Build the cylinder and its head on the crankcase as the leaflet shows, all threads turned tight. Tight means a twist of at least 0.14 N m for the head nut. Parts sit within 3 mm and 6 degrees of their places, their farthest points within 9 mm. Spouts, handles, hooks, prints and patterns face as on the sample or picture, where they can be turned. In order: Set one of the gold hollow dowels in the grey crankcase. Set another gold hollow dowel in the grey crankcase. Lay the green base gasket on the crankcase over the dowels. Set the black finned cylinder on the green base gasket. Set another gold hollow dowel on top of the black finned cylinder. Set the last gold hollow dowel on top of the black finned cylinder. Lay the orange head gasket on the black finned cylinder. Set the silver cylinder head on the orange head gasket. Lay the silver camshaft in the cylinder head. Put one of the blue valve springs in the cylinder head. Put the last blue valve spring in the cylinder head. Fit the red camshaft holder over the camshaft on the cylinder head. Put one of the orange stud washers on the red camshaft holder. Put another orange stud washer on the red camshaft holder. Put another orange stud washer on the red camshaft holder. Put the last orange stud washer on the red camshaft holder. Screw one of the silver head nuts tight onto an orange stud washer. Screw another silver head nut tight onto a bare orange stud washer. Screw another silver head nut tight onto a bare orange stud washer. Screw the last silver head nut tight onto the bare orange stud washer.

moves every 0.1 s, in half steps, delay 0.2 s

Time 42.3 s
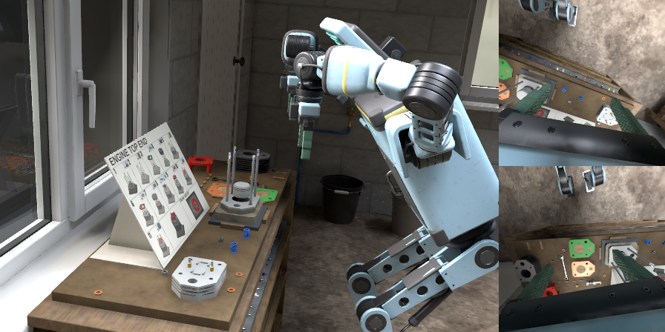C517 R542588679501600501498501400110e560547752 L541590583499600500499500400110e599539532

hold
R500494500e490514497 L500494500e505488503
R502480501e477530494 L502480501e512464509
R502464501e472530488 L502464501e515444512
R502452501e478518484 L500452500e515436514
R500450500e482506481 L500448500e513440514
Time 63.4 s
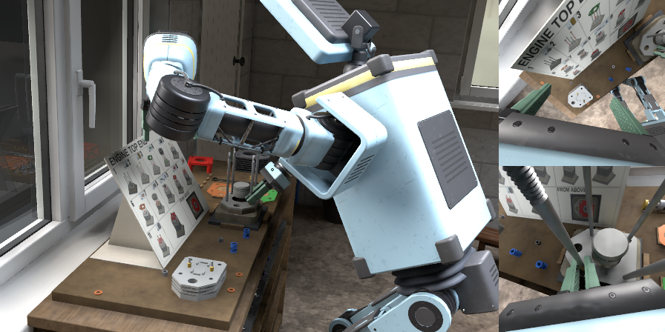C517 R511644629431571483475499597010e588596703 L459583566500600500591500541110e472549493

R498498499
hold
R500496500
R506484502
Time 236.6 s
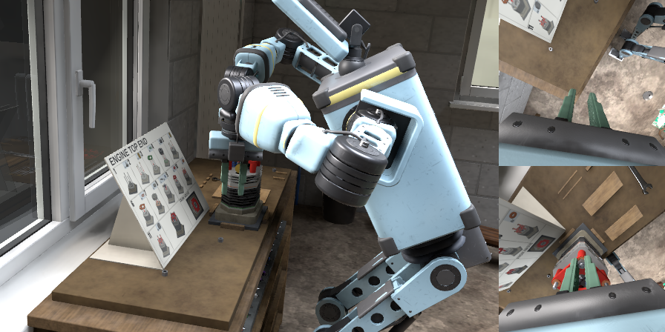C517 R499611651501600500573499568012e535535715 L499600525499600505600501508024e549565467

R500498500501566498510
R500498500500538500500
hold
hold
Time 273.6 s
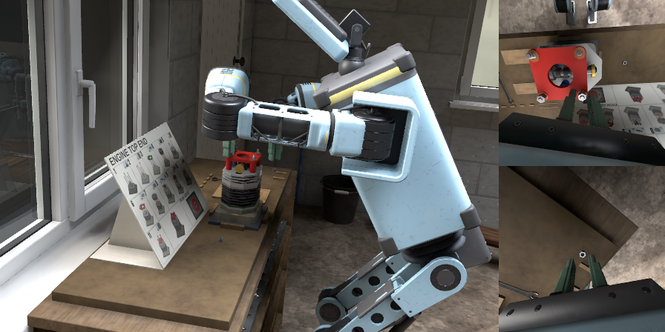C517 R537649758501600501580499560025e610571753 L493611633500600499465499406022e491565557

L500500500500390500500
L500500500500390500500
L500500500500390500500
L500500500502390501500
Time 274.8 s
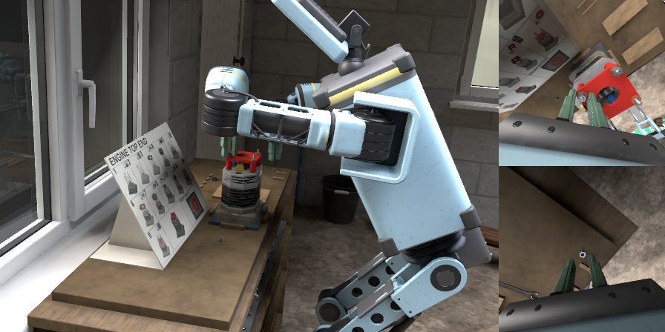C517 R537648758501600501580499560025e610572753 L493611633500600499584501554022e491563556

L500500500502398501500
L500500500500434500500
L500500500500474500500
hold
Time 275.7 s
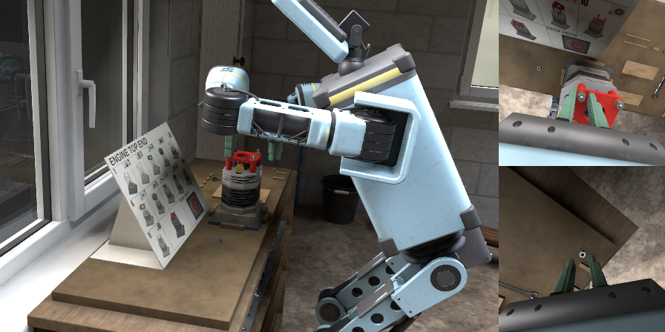C517 R537648758501600501580499560025e610572753 L493611633499600500517501598018e491562556

hold
hold
L500500500500546500500
L500500500500592500500
L500500500498610499500e500502500
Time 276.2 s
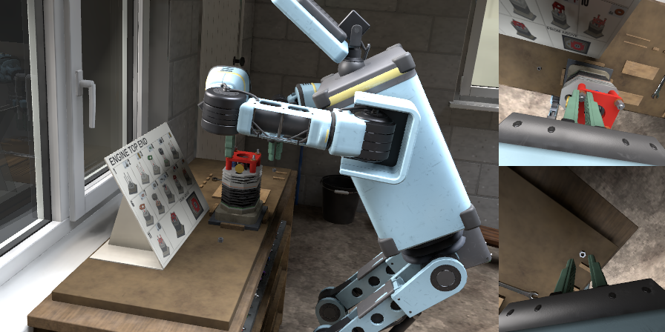C517 R537648758501600501580499560025e610572753 L493611633499600500517501598012e491562556

L500500500498612499500
L500500500499610498500
L500500500499610498500
L500500500500610500500
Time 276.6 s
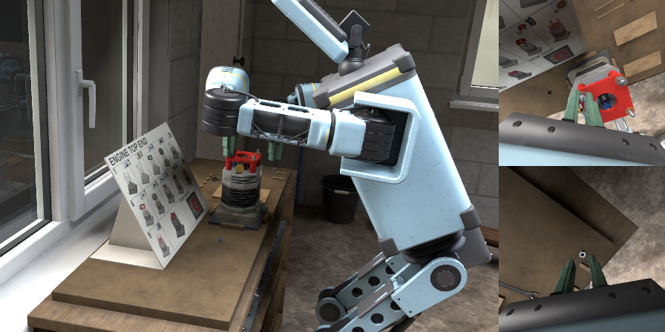C517 R537648758501600501580499560025e610572753 L493611633499600500581501559012e491563556

L500500500500610500500
L498500499500610500500e500498500
L498500499500608500500
L498500499498610499500
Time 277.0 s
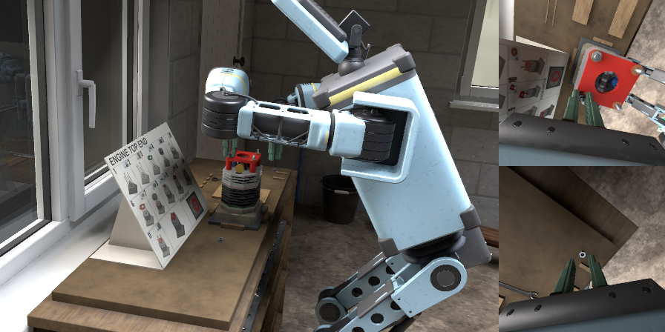C517 R537648758501600501580499560025e610572753 L493611633499600500598501480012e491564556

L498500499498612499500
L498500499498610499500
L498500499501608498500
L498500501499604498500
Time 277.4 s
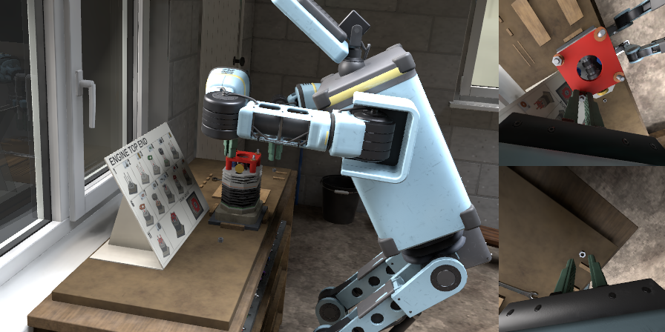C517 R537648758501600501580499560025e610572753 L494611633499600500551500414012e491564556

L498500501498592499500
L498500501500556500500
L498500501500522500500
hold
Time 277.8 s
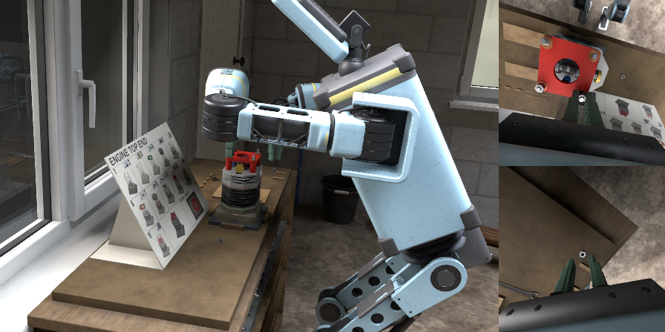C517 R537648758501600501580499560025e610572753 L494611633500600499478499402012e491566557

hold
R500500500500480500500 L498500499
R500500500500458500500 L497500497500500500510
R498502499500440500500
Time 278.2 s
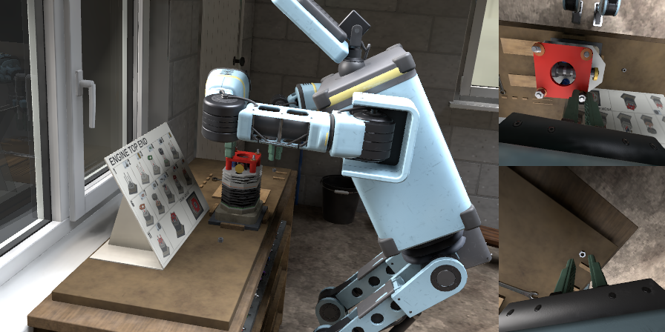C517 R537648758501600501580499560025e610572753 L494611633500600499469499405012e491566557

R498500499500426500500 L501496498
R500500500500420500500 L501478498500498500500
R502502501500418500500 L501460490500492500500e501472490
R500500500500416500500 L504464455499472498500
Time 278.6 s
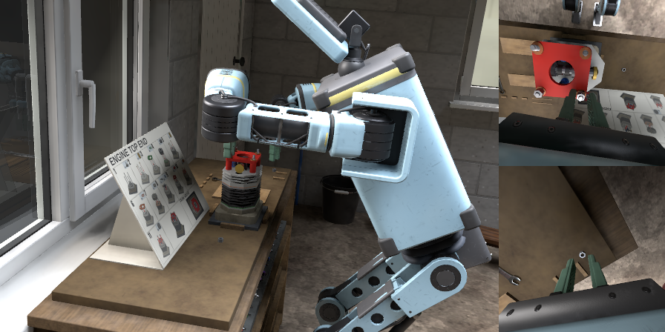C517 R537649758500600501547499588025e610572753 L493611632500600499469499405022e491566556

R501500498500416500500 L505480421499450496500
R501500496500418500500 L504492402499438496500
R501500498502418501500 L507494398499434496500
R500500500500416500500 L507494396502432494500
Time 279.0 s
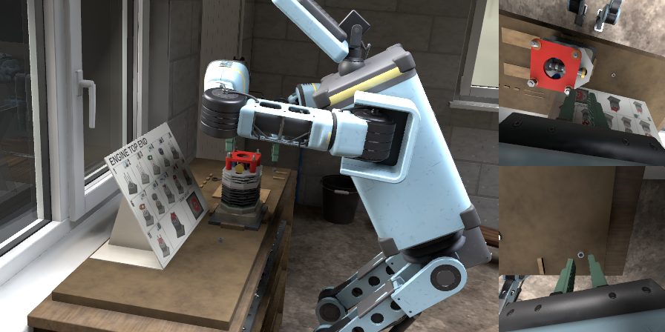C517 R537649758499600500486500599025e610571753 L494604623502600499490499401022e491562547

R500500500500418500500 L507494398502434494500
R501500498500418500500 L505496398501434496500e534494391
R501502498500418500500 L506494400501434496500
R500502500501418498500 L506494400503434495500
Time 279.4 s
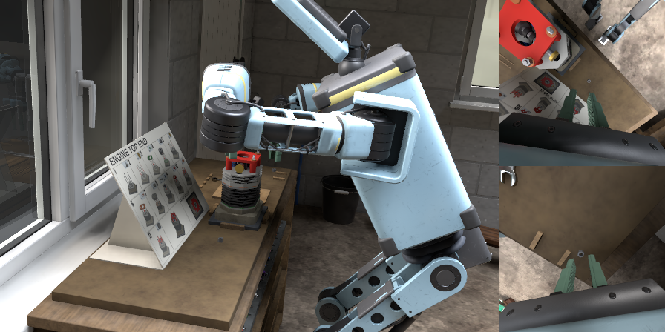C517 R537649758499600499431500572025e611571753 L495602600505600502540500408022e494563523

R500500500501416498500 L505496398503434495500
R500500500500418500500 L505498398503434497500
R502500501500418500500 L504498400502432499500
R502500501501418498500 L504498402504434499500
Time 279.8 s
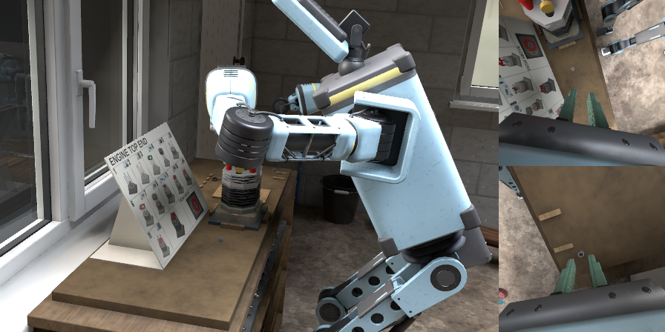C517 R537649758500600499402500518025e610571753 L496601578506600508579500439022e506563499

R501500498501422498500 L502500399504434499500
R501500498500438500500 L502500399504434499500
R500500500500456500500 L502500399504434499500
R500502500500476500500 L502500399504434499500
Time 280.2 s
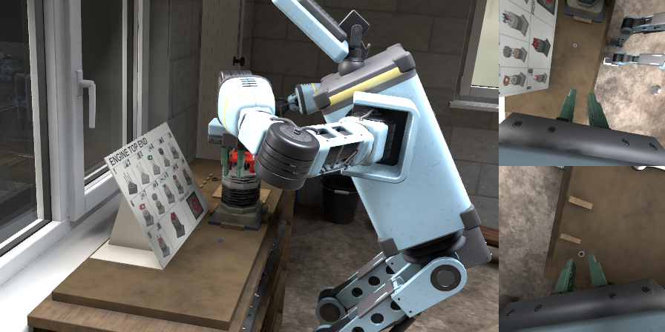C517 R537649758501600498409500458025e610571753 L497601555501599513599501486022e525565479

L501500405504438501500
R500500500 L500500423501450502500
L500500446502464501500
L499500473502482501500
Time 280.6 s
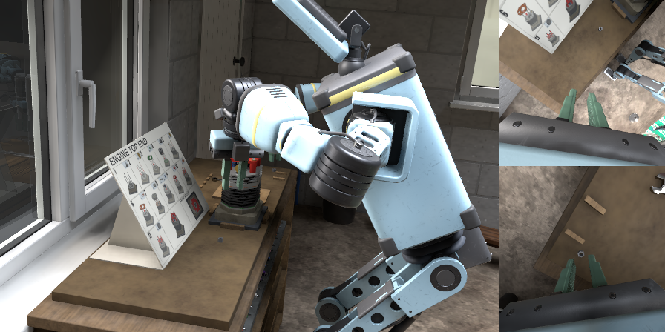C517 R537649757501600498420500440025e609571753 L498601533494598516594500534022e549566467

hold
L500500500
hold
hold
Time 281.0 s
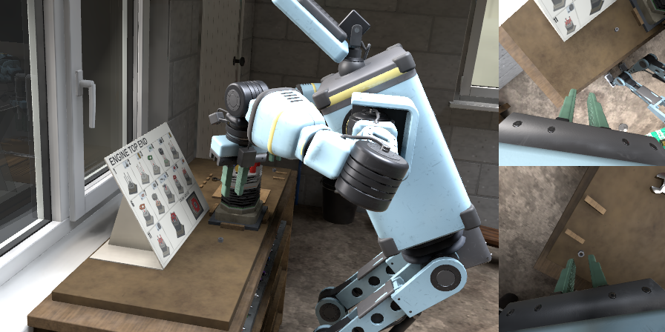C517 R537649757501600498420500440025e610571753 L498601526490598516587500550022e557566465

hold
hold
R501502498
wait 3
R499516502501498498500
R497534503
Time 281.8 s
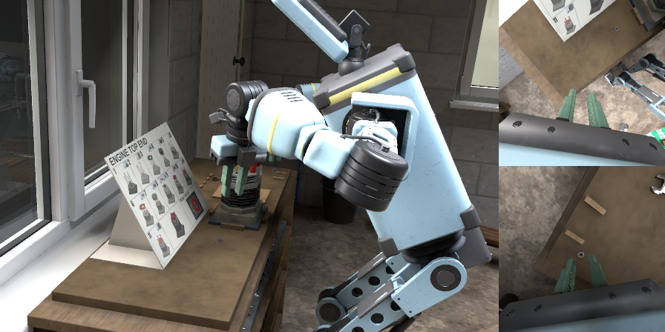C517 R537649757501600498420500440025e610571753 L498601526490598516587501550022e557566465

R497538503502498501500
R499534502502498501500
R498528499
R498524499
